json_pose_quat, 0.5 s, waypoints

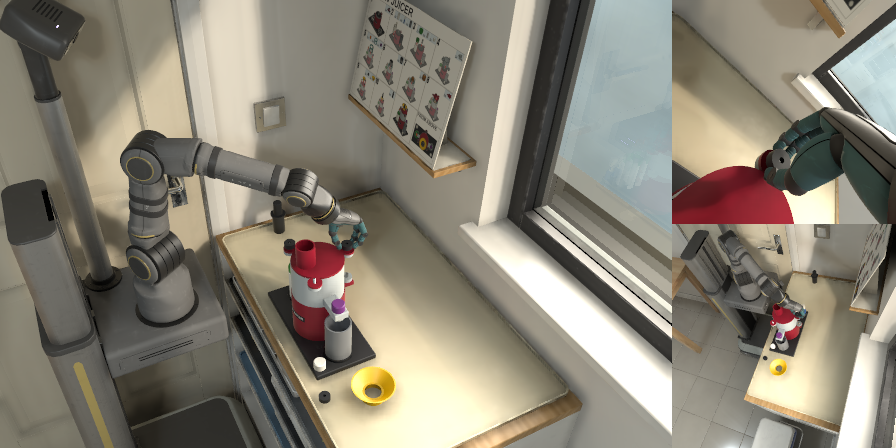R 446 -185 235, -1 1 -100, 100 -9 -1, 19, tips 12 24 104, 18 55 105, 3 57 104. Base. Camera -64 -1180 1177, 34 70 -62, 90 -44 0
{"arm": {"position": [0.446, -0.185, 0.235], "rotation": [0.006, -0.738, -0.675, 0.000], "gripper": 0.019, "thumb": [0.012, 0.024, 0.104], "index": [0.018, 0.055, 0.105], "middle": [0.003, 0.057, 0.104]}, "base": [0.000, 0.000, 0.000]}

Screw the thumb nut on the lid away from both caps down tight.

{"arm": {"position": [0.448, -0.184, 0.236], "rotation": [0.005, -0.976, -0.217, 0.001], "gripper": 0.004, "thumb": [0.015, 0.035, 0.101], "index": [0.018, 0.047, 0.102], "middle": [0.003, 0.053, 0.103]}}
